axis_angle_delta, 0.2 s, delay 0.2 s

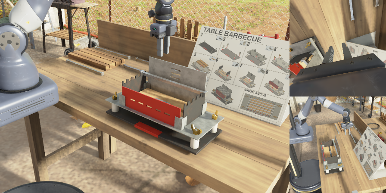R 536 -288 183, 4 0 -100, 100 -1 4, 30. Base. Camera -437 -985 582, 69 56 -45, 64 -77 2

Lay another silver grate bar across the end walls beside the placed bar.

position: 6.4 7.8 -5.0; rotation: 0.18 0.91 -0.38 1.4
base: 0.0 0.0 0.0
